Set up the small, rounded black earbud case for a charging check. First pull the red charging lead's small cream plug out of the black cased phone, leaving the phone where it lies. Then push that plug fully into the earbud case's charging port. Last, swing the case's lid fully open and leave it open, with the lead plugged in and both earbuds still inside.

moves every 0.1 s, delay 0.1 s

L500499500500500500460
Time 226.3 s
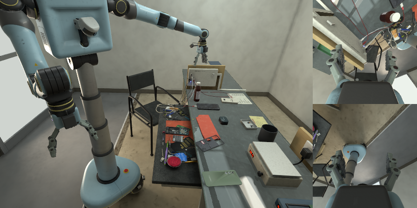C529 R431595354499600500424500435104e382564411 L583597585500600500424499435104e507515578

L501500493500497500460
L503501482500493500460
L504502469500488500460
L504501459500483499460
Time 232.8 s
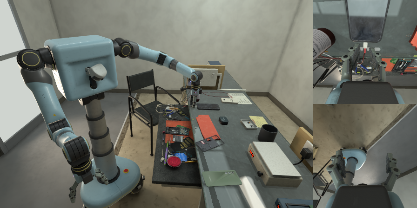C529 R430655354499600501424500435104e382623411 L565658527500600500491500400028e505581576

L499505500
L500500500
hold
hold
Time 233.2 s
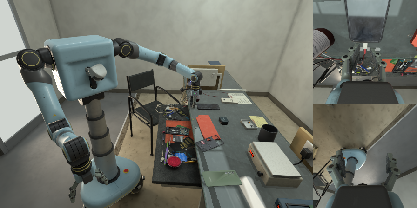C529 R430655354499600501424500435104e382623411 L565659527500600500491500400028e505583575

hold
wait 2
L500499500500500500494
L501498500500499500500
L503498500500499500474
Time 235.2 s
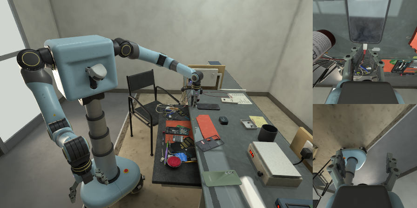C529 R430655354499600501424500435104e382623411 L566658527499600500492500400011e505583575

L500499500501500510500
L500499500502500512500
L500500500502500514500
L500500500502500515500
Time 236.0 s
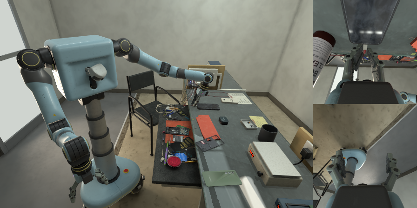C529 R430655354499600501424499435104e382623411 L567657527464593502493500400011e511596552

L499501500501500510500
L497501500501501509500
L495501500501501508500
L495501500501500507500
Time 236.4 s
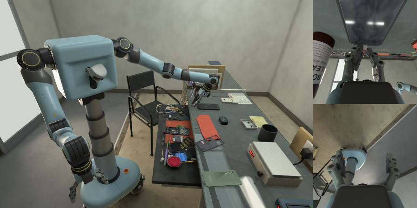C529 R430655354499600501424499435104e382623411 L567656527451587503492500400011e517593539

L495502501501500506500
L496502501501500505500
L496502501501500504500
L496502501501500504500
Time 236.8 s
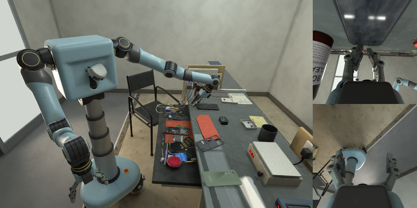C529 R430655354499600501424499435104e382623411 L566656527445584504492500400011e520589531

hold
hold
hold
hold
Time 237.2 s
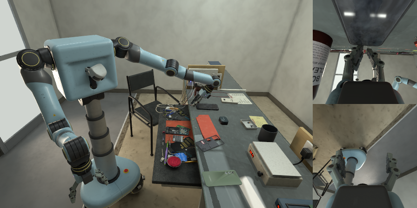C529 R430655354499600501424500435104e382623411 L565656527443582505492500400011e522585527

L498502501
hold
hold
L498502502500503500500
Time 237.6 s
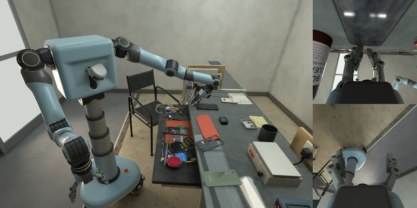C529 R430655354499600501424500435104e382623411 L565656527443582505492500400011e522585528

L497502502500506501500
L497502502500508501500
L497502501500508501500
L498502501500509501500
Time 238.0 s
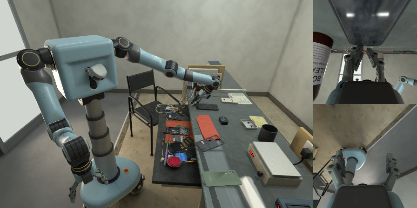C529 R430655354499600501424500435104e382623411 L565656527444582509484500401011e521587528

L498502501500509501500
L498502501500508501500
L498502501500506501500
L498503500500504501500
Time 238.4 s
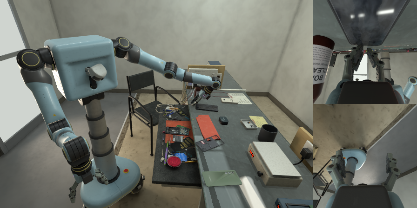C529 R430655354499600501424500435104e382623411 L565656528444582516473500404011e520589528

L498503500500502501500
hold
hold
L496502503501500503500
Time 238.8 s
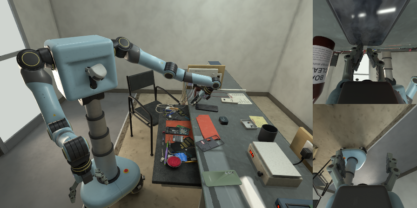C529 R430655354499600501424500435104e382623411 L564656528444581517471500404011e520589527

L493502505501500505500
L491502507502501505500
L491502506502503505500
L493502505502505504500
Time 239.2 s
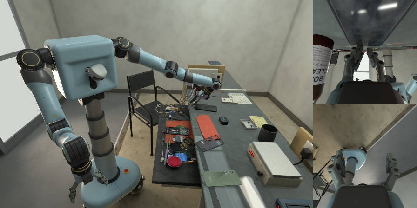C529 R430655354499600501424500435104e382623411 L562656529440578519470500405011e521587525

L495502502501506504500
L497502502501504502500
hold
hold
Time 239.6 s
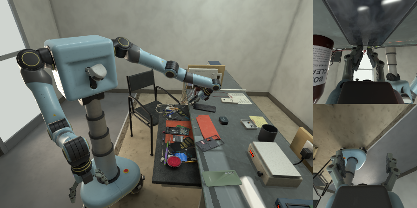C529 R430655354499600501424500435104e382623411 L561656530439576523465500407011e521586523

hold
L496503503501500502500
L494502505502501503500
L492502505502502504500e502496494
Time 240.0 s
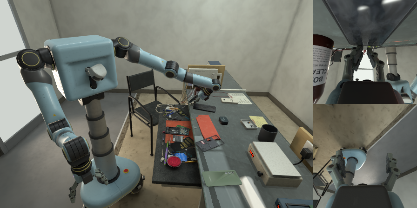C529 R430655354499600501424500435104e382623411 L561655530438575523464500407011e521586523

L493502504502503504500e502495493
L494503503501503503500e502498494
L497503502
hold
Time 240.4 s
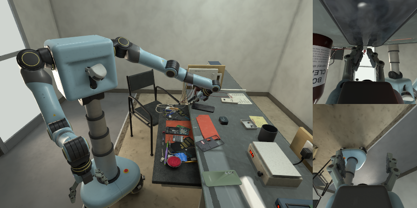C529 R430655354499600501424500435104e382623411 L559655531436572527461500408011e522584521

hold
L497504502
L496506502501501501500
L496507503501503501500
L496508503500504502500
L496508502500503502500
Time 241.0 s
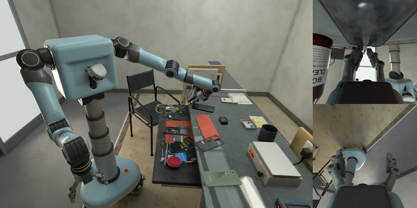C529 R430655354499600501424500435104e382623411 L559655531437572528460501409011e522585521

Le498506500
hold
L496508502
hold
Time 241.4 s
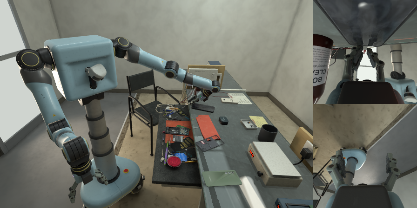C529 R430655354499600501424500435104e382623411 L559655531437572530458501409011e522586521

L495509503500502502500e503491492
L493509503500503503500e506480485
L492509503500504504500e503486489
L491509503501504504500e500499494
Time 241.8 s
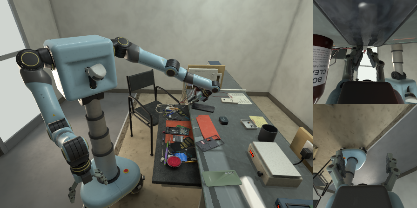C529 R430655354499600501424500435104e382623411 L559656531438572532456501410011e523581518

Le498504498
L492509502500501503500
hold
hold
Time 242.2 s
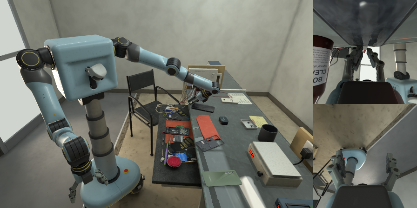C529 R430655354499600501424500435104e382623411 L559656532438570535452502412011e523580516

hold
L490509503499500503500
L489508503500500504500
L487508503500500505500
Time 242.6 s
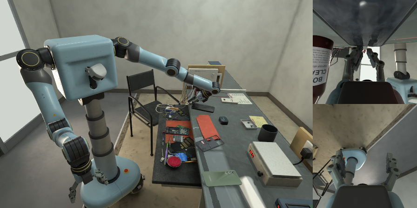C529 R430655354499600501424500435104e382623411 L559656532438570536452502412011e523580516

L488508503500500505500
L489508502500500504500
hold
hold
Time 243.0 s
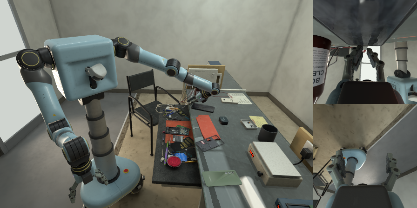C529 R430655354499600501424500435104e382623411 L557655532436568537451502413011e523581516

L492508503
hold
hold
L496503500
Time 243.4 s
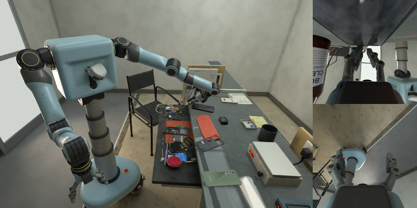C529 R430655354499600501424500435104e382623411 L557655532436567537451502413011e523580515

L499498497499499501500e501498499
L500497493
L501498489499500499500
L505499490498500497500
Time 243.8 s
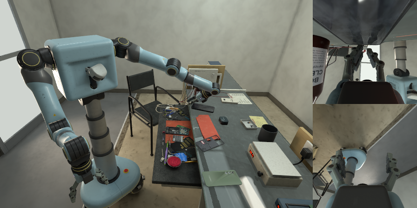C529 R430655354499600501424499435104e382623411 L557655530435567536452500412011e523580515

L510500492497499495500
L512500493497499494500
L512500492497500494500e498505503
L512500492496500493500e496515508
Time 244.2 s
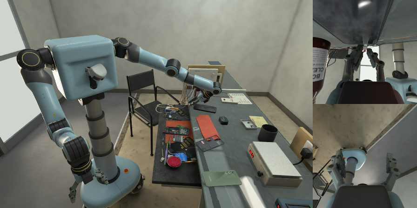C529 R430655354499600501424500435104e382623411 L560655526439572533452500412011e523581515

L511501493496500493500e493523514
L508501495496500494500e495520513
L506501496497500496500e496511508
Le499504503
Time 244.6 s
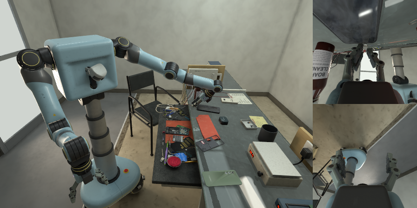C529 R430655354499600501424500435104e382623411 L565655523446579530452500412011e521588519

hold
L500500500
hold
hold
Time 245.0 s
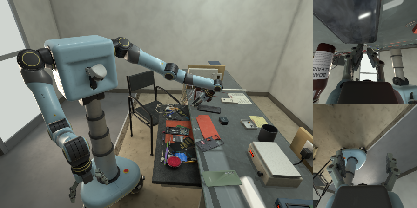C529 R430655354499600501424500435104e382623411 L566655523447580528452500412011e520588520

hold
hold
L501496499500500499500
L504493498
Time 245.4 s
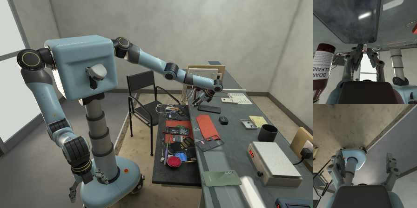C529 R430655354499600501424500435104e382623411 L566655523447580528452500412011e520588520

L506491496499500499500
L507490493498499498500
L510493488497498494500
L511495484496496491500
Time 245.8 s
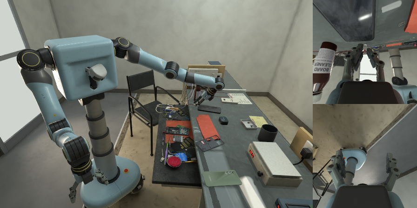C529 R430655354499600501424500435104e382623411 L569652520450582527453500412011e521586519

L513498481495494490500
L515499479495491489500
L517500478495489488500
L518501479495489487500
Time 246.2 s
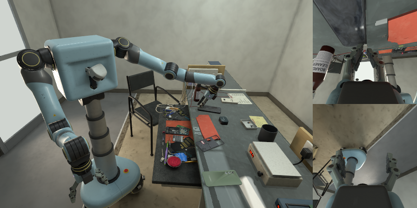C529 R430655354499600501424500435104e382623411 L575651512461590517462501407011e521588520

L519502481496488487500
L519502484497487487500
L520502485497487487500
L520502486497487487500
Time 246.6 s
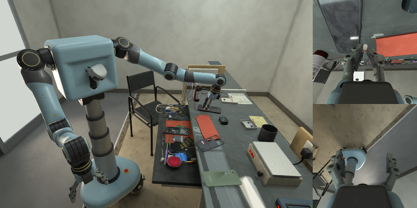C529 R430655354499600501424500435104e382623411 L583652504476597507479502402011e520589521

L519503487498487488500
L518503487498488488500
L517504488498489489500
L515506491499489491500
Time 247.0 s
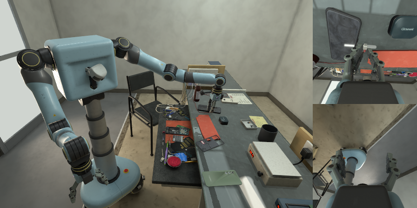C529 R430655354499600501424500435104e382623411 L591653499492600501498501400011e519591521

L512509494499491493500
L508511498500494496500
L504508503500497498500
L502503507
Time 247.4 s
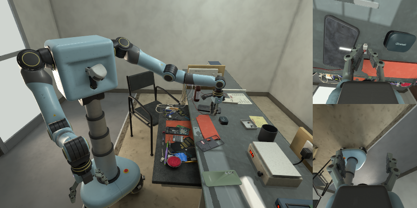C529 R430655354499600501424500435104e382623411 L595657497500600500509500400011e519591519

L502501512
L503500516
L503500518
L503500517
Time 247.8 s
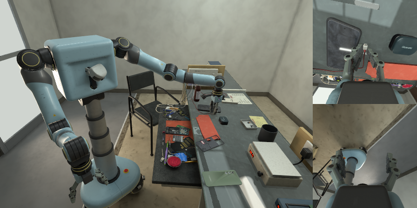C529 R430655354499600501424500435104e382623411 L596657502500600500509500400011e519590521

L502500515
L502500512
L502500509
L501500506
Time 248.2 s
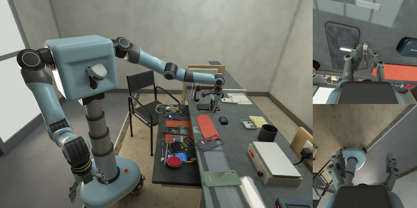C529 R430655354499600501424500435104e382623411 L597657507500600500509500400011e520589524

L500500503
L500500502
hold
hold
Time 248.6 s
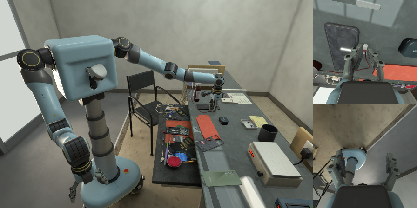C529 R430655354499600501424500435104e382623411 L598657509500600500509500400011e520589525

hold
L499499496500502500500
L498499491500505500500
L497500487500506500500
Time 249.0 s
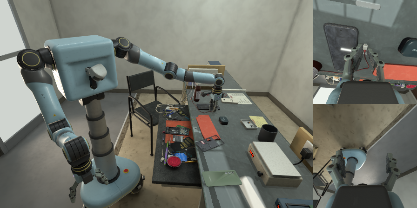C529 R430655354499600501424500435104e382623411 L597657508500600500507500400011e520589524

L497501486500507500500
L498501488500506500500
L498501492500504500511
hold
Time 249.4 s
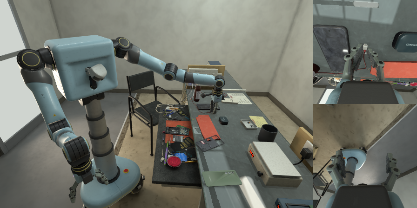C529 R430655354499600501424500435104e382623411 L597658502500600500499500400011e520590522

hold
L500499500
hold
hold
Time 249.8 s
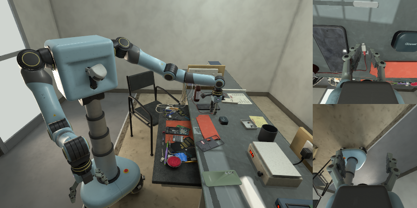C529 R430655354499600501424500435104e382623411 L596658502500600500498500400022e520590521

hold
L500488500
L500476497500500498540
L501467489500500492540
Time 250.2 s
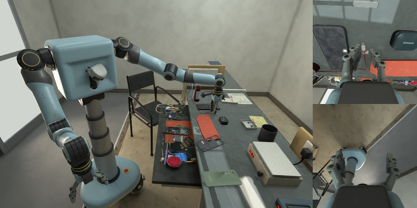C529 R430655354499600501424500435104e382623411 L597655502501600500498500400022e520590522

L501465479499500486540
L501467471499500482540
L500472469499500481540
L501475468499500481529
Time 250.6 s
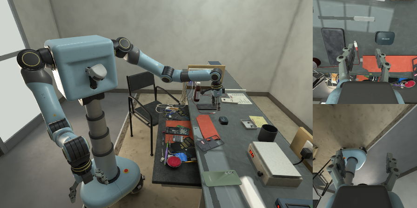C529 R430655354499600501424500435104e382623411 L597641493521598500498500400064e516597529

L501476469499499481500
L501478473499499483500
L500481478499500486500
L501486484499500490500
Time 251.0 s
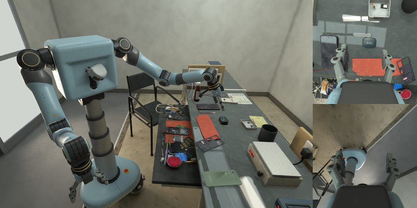C529 R430655354499600501424500435104e382623411 L598632481545589500499500400086e511603527

L501491489499500493500
L500495495
L499498498
hold
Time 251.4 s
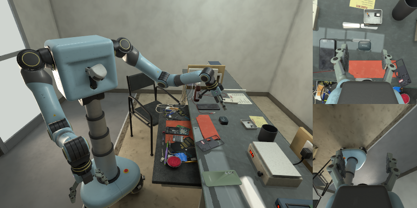C529 R430655354499600501424500435104e382623411 L598628477553585499499500400086e510605526

hold
L500500500
R500505500e500505500 L500505500e499505500
R500514500e500513500 L500514500e500514500
R499522501e500521500 L500523500e500522501
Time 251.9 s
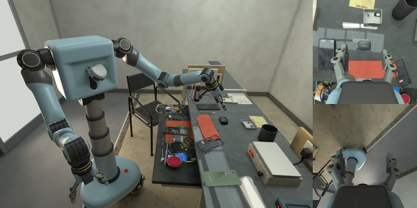C529 R430657354499600501424500435104e382624411 L598630477553585499499499400086e510606525

R500526500e499524501 L500526500e500524501
R500527500e499524501 L500525501e500524501
R499525500e500523500 L499521501e501523501
R499519501e501523499 L499515500e502521501
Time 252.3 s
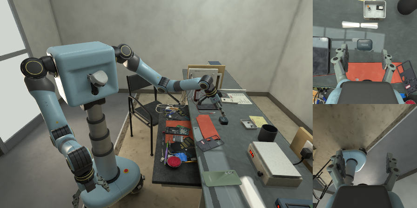C529 R430668354498600501424500435104e382633411 L598641477553585499499499400086e510615526

R500509501500500500500e501513499 Le502512500
hold
R500498500 L500497501500500499500
hold
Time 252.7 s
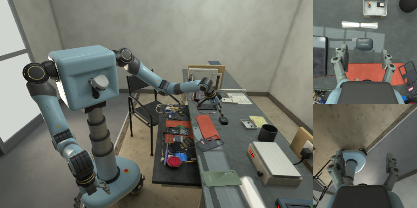C529 R430671354498600501424500435104e382639411 L598643477553585499499499400086e511621526

hold
L502505500500500500494
L505511501500500500488
L508517501
